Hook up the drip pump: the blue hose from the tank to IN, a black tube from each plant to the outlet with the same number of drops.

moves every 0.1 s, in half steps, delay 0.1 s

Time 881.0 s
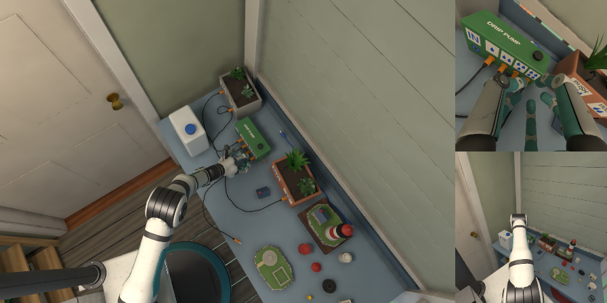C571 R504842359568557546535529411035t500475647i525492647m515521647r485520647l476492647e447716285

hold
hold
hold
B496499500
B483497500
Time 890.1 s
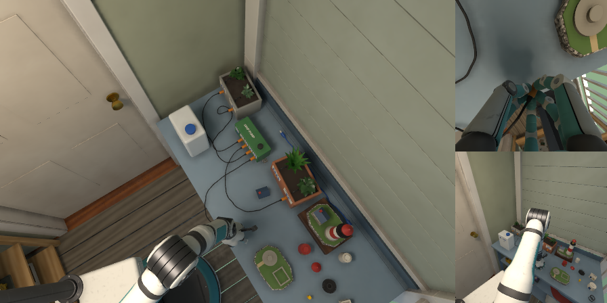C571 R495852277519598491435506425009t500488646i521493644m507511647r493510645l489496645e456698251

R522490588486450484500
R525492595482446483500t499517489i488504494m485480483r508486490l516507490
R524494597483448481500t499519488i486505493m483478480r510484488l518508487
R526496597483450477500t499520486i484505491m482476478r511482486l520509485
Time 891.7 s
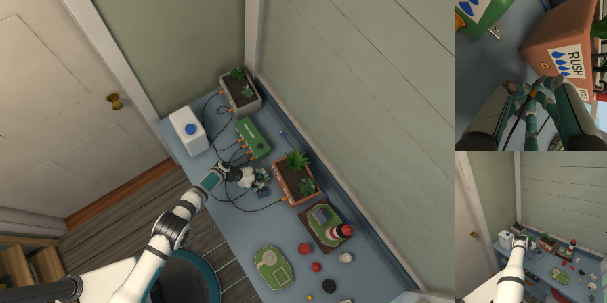C571 R527859337576565497517475405008t500489646i520493644m507511646r493510644l489497645e444750271

Rt499515490i493502497m485481484
Rt499516490
R503498496t499516490m485481483
R516496502502498500500t499516490
R529496508t498516490
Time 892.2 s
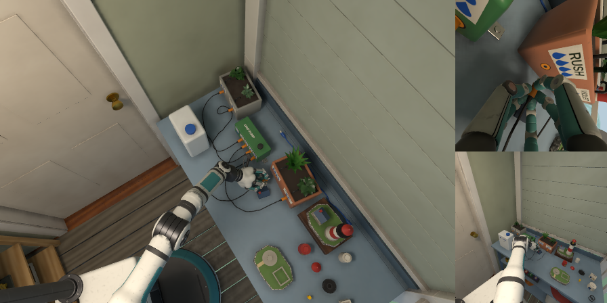C571 R528859337576565497517476404009t500488646i520493645m507511646r492510645l489497645e445751271

R529498508t498516490
R518498505t498516489
R506496501t498516489m485480483
Rt498516490
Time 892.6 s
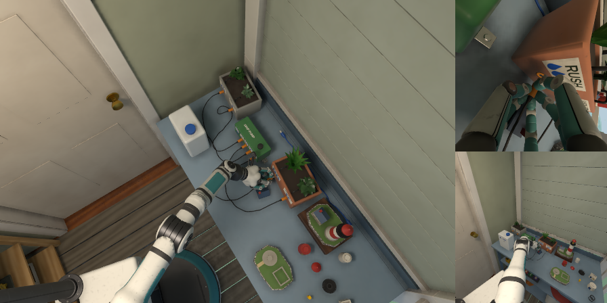C571 R533859339576565498518476404009t500488646i520493645m507511646r492510645l489497645e446756269

Rt498516490
Rt498516490i494501498r507489493
Rt498516490l512507493
R500494500498500500500t498516490
R502492502498502502500t498516489
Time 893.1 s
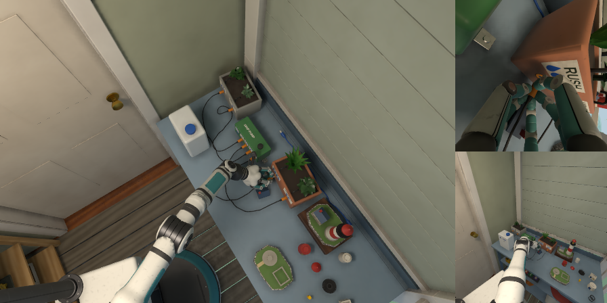C571 R533859339576565498518476404009t500488646i520493645m507511646r492510645l489497645e446756269

Rt498516489m484480482l512507492
R502494500t498516489
R502498498t498516490
R501498494t498516490r507488492
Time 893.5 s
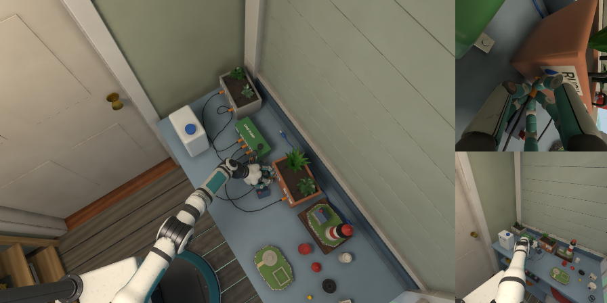C571 R534859340575566497517476405009t500488646i520493645m507511646r492510645l489497645e445760269

R501498494t498516490
R501500494t498516490i495501498
R501498496t498517489i494502497m484479481r508487491l514507491
Rt498519488i491503496m483477479r509485490l516508490
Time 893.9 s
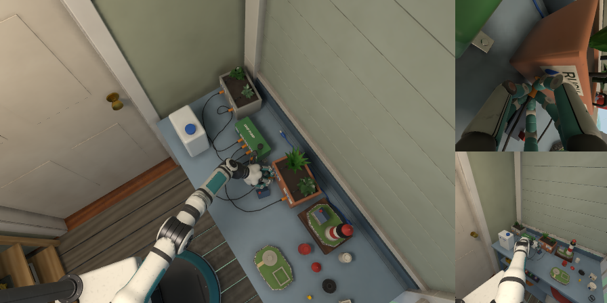C571 R534859340576565497517476405009t500488646i520493644m507511646r492510645l488497645e445760269

Rt498521486i488503494m481475476r511483487l518509487
R502496498t498521485i487503494m481474474r512483486l519509486
Rt498521485
Rt498521485i488503494
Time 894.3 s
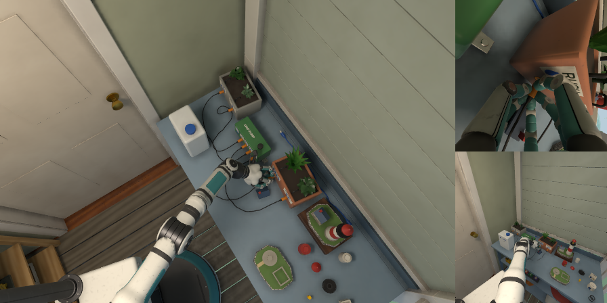C571 R534859340576565497517475405008t500489646i520494644m506511646r492510645l489497645e445761268

Rt498521486
Rt498521485
R501496496502500500500t498521485r512483487
R503496496512500504500t497521485
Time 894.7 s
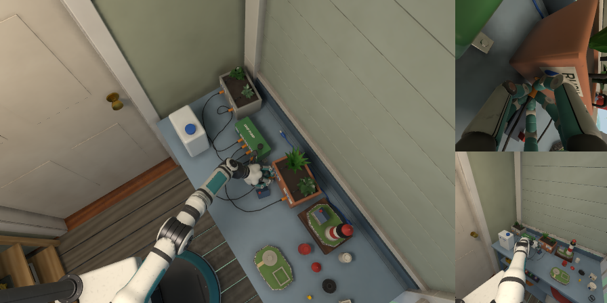C571 R534859340576565497517476404008t500489646i520493644m506511646r492510644l489497645e446760268

R505494497521498505500t497521485i488503495
R507494497532496505500t497521485
R505494497534496501500t497521485
R503496496514494488500t497521485
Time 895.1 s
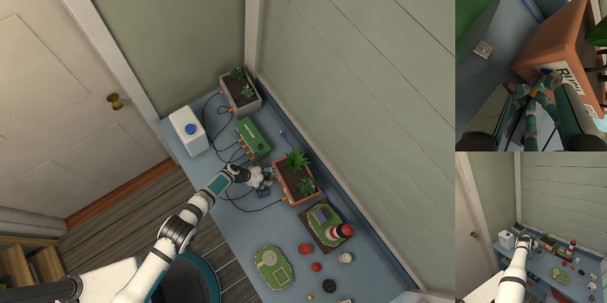C571 R535859341574567510519493402008t500489646i520493645m506511646r492510644l489497645e448751269

R498498498490494474500t497522485l519508487
R498498500475492466500t497522485i489504494
R498498500471492465500t498516490i496501498m485479482r507489493l512506493
R498496500486492472500t498518488i493502496m484477479r508487491l514507491
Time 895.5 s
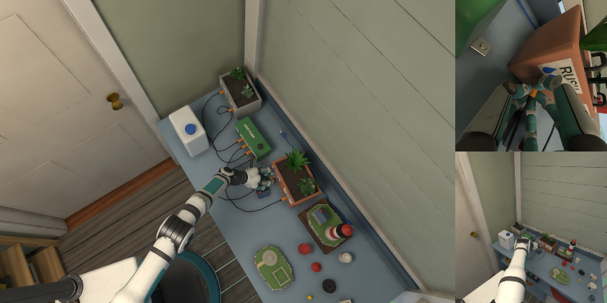C571 R535859340586551508522477405008t500489646i520493645m506511646r493510644l489497645e445758269

R500494498503490480500t498519487i491503495m482476477r510485489l516508489
R500494498506492489500t498521485i488504493m481474474r511484487l519509487
Rt498521485i490503495
Rt498522485i492502496r511484488
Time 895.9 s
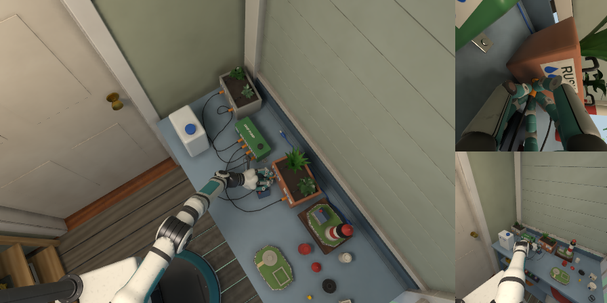C571 R535859340590543512525475406008t500488646i517494644m506511646r493509644l489497644e445760269

R500494500502500498500t498521485i493502497
Rt497522485
Rt497522485
R502494500500500502500t497523484i492502496m480472472r511483487l519509486
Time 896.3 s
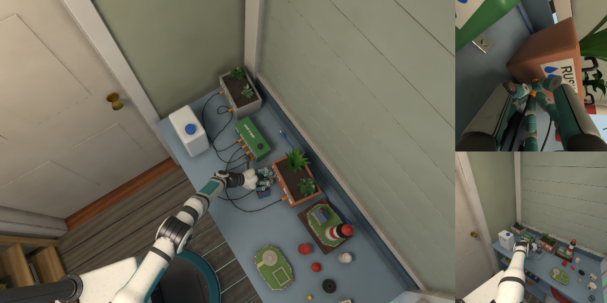C571 R535859340590542512524475406008t500488646i517494644m506511646r493509644l489497644e444760269

R502492500497504510500t497523483i491503495m480472471l520509485
R504490501494508515500t497524482r512482486
R506492503494506511500t497524482
R506496501495502505500t497524482m480471470
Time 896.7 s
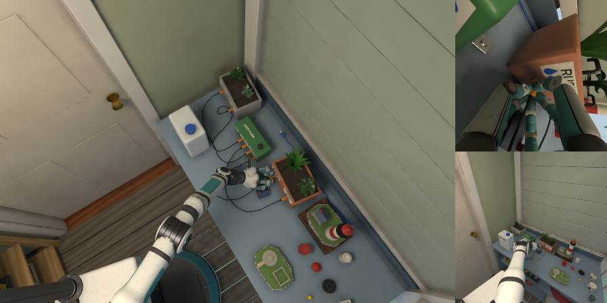C571 R535858341587550507523473406008t500489646i518494644m506511646r493509644l489497644e445760269

R508496501488502496500t497523483i491502496l520510485
R508498501479500491500t497524483
R506498501490500497500t497524482i492502496r512483487
R506496499513500506500t497524482
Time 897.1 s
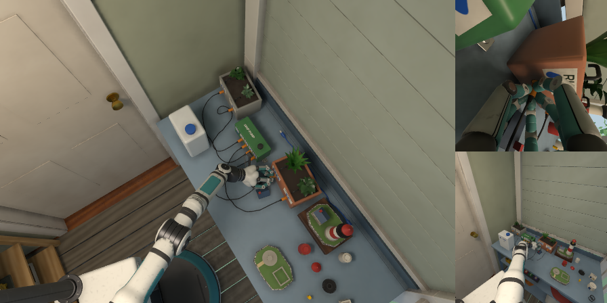C571 R536859341588547502521464409008t500489646i518495643m506511646r493509644l489497644e442768268

R508494497529500512500t497524483i492501497
R508494497534500515500t497524482r512482486
R508496497532500515500t497524482
R510498499513500506500t497524482m480471469
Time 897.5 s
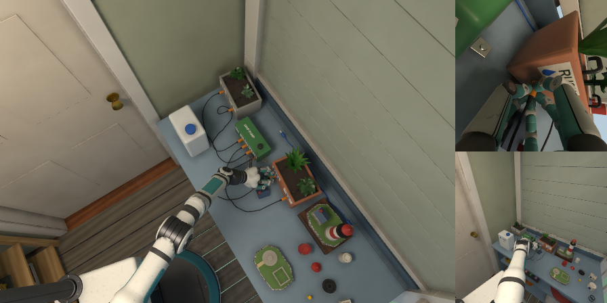C571 R536858341583554513523486404008t500489646i518494644m506511646r493509644l489497644e447754269

R510500501481500491500t497524482
R510502501464500485500t497524482r512483487l520510486
R510504499466500485500t497524482i493501497
R508504497485500494500t497524482m480470469
